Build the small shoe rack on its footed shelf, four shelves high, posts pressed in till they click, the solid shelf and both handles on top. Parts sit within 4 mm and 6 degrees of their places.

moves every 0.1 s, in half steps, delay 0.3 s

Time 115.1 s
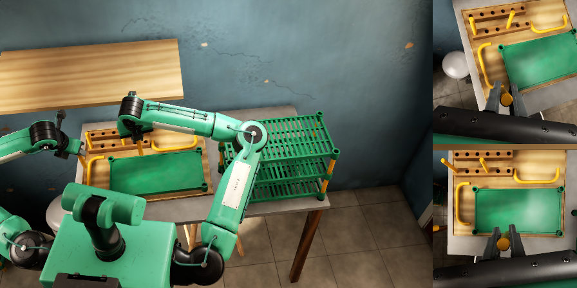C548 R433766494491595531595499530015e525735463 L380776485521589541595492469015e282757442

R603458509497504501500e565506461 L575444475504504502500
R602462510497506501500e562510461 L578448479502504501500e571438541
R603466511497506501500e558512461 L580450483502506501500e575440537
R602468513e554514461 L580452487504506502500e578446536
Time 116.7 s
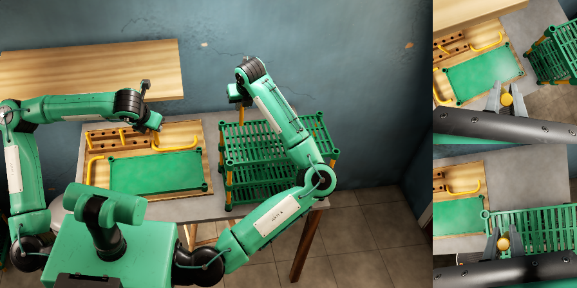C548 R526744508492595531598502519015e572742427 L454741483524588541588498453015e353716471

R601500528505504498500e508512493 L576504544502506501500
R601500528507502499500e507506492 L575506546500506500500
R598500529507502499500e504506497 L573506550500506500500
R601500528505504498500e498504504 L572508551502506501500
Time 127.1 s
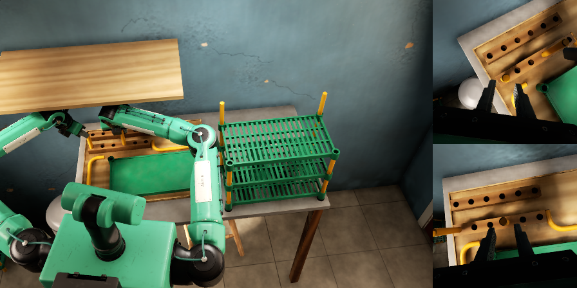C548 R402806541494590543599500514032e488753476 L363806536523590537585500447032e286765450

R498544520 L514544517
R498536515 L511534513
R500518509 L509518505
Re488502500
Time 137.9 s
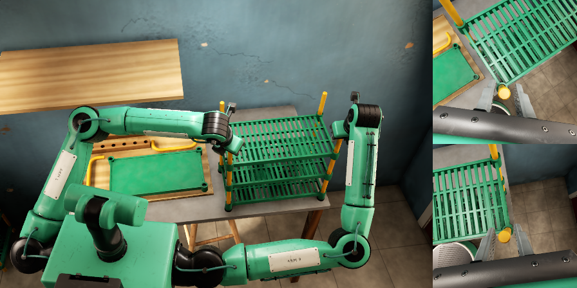C548 R601752477495590543599500512032e590762385 L510751466525590535581500441032e405712458

R499484486 L490486490
L496496495
hold
hold
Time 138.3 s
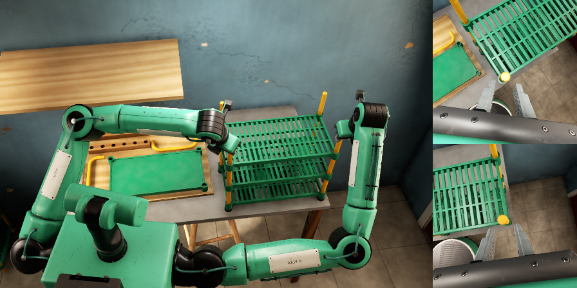C548 R602746472495590543599500512032e589761385 L507744461525590535581500441032e403709457

hold
hold
R496498498 L496498498
hold
hold
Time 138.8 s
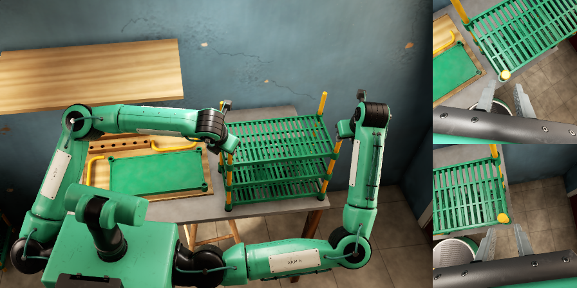C548 R602746472495590543599500512032e589761385 L507744461525590535581500441032e403709457

B499501499
B493503493
L495498497 B482508482
B469514470
R493490484503500499500 B459520459
B451524451
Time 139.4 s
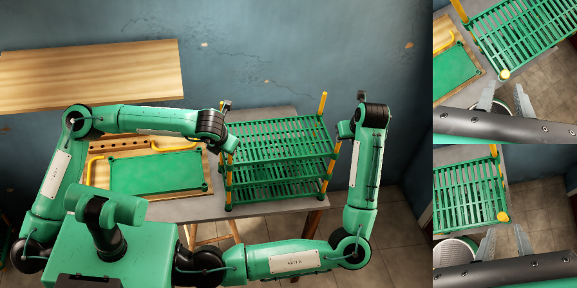C548 R603747468495590542599500511032e588761377 L507745459526590534580500440032e403709454

R495496497 B447527447
B447527446
B450525448
B455522454
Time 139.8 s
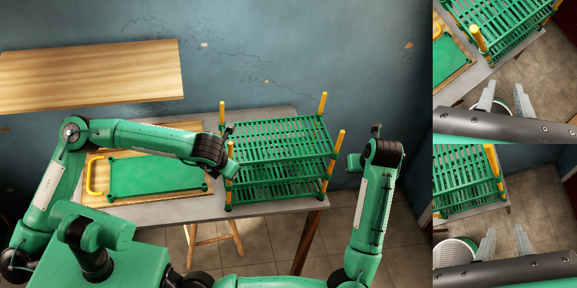C548 R602746425501590544600500498032e575761335 L507744429530590531572500430032e403709438

B463518463
B474512473
B487506487
hold
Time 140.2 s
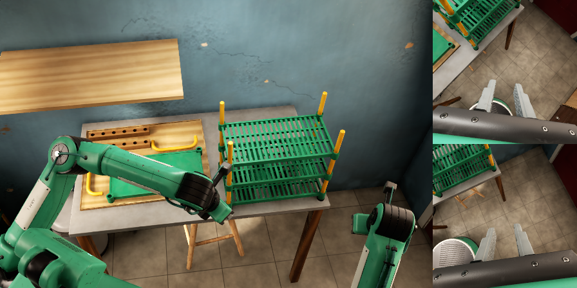C548 R596746380507590543599500483032e558761297 L502744397534590526561500421032e401710422

hold
hold
hold
R477502505498498499512 L480504503500500500512
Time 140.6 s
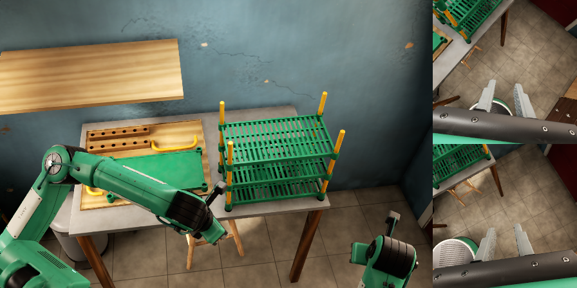C548 R594746369509590543598500480032e554761291 L500744390535590525558500418032e401710420

R462516523496494498500 L471516519499498502500
R447526542493490496500 L461528533496496503500
R434534548491486495500 L451534539495496504500
R423538553491484495500 L440538542494496506500
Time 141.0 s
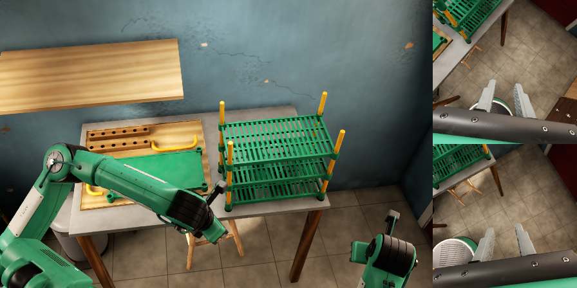C548 R591747371509590542598499481044e554761291 L498746391535590525558500419044e398710422

R418538553491486495500 L434542546494494506500
R417540555491486495500 L433544547494494506500
R418540557491484495500e504492525 L433546547494494506500
R418542557491482495500e504488530 L433546547494494506500
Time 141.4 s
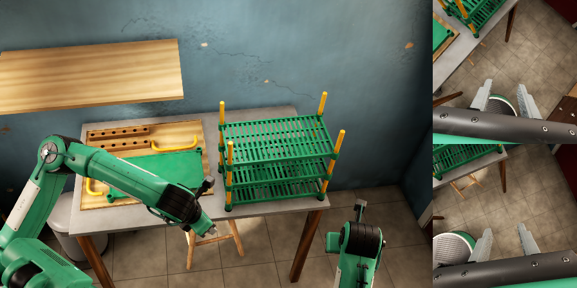C548 R577755382508593537599495491044e555762294 L488754401531592523561499420044e389713434

R416540557492484493500e505488537 L432544549494496506500
R417542555490484492500e505488549 L433544547494496506500
R418542557489484494500e504484555 L433544547494494506500
R421542557489484494500e502480558 L433544547494494506500
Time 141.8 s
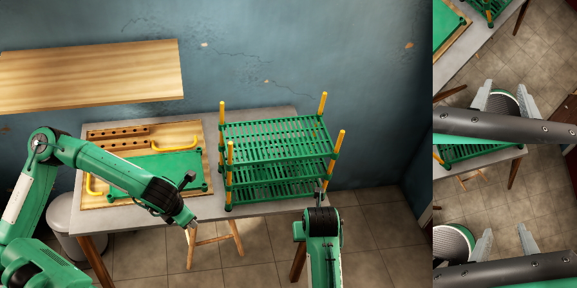C548 R560765395508595531599490503044e556760300 L474764411526594521564499423044e377719445

R419542556490484492500 L432544549494494506500
R419542556490484492500 L433544547494494506500
R418542557492484493500 L433546547494496506500e437532527
R419544556490482492500 L433546547494496506500
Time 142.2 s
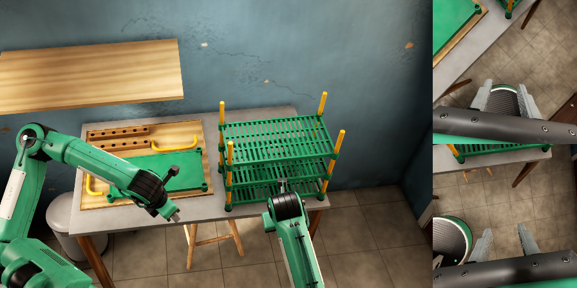C548 R543774408510596524598486516044e557756314 L460774422522596518567498426044e363725453

R422544555490482492500 L433542547494494506500
R422544558490482492500e481488592 L434544548494494506500
R422544558491484491500e475486596 L434544548494494506500
R423544560490484490500e469492602 L433546547494494506500
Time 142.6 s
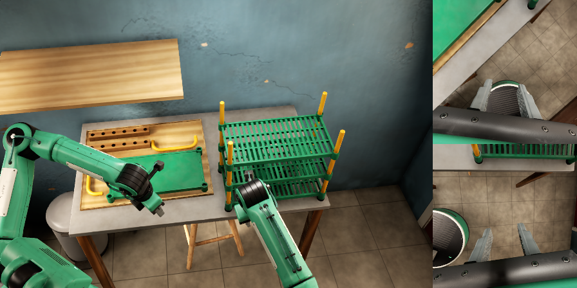C548 R526784421513597518594482530044e555753332 L446785433517597514570498428044e348733459

R425546561489482491500e464500603 L433544547494494506500
R430548564488480493500e457504602 L433544547494496506500
R434546566488480493500e452508599 L434544548494496506500
R438546571488480493500e446512598 L433546547494494506500
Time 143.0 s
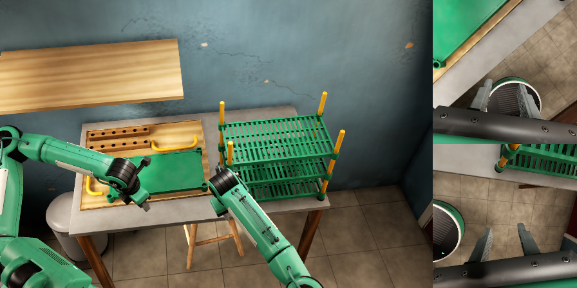C548 R510795434518598512588478543044e548751353 L432795444512599511573498432044e334741462

R445546575487480495500e438512596 L434544548495494504500
R453546581486480497500 L434544548497494505500
R460546585484480500500 L434544548496494507500
R472544587483480502500 L435544547494496506500
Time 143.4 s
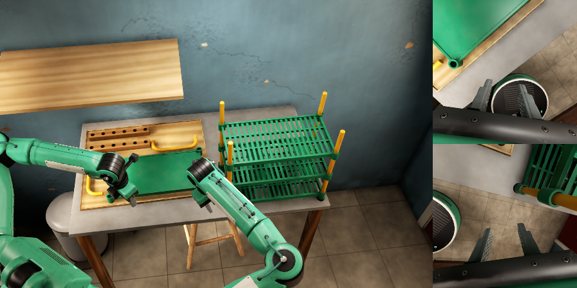C548 R496805450521598505579480557044e537753375 L417805455508599507576498435044e320749462

R481542588483480502500 L436544545494496506500e456526489
R488538585483480502500 L441538541497494505500
R493532578485482503500 L450532536497496505500
R497526563489486503500 L462526527498498504500
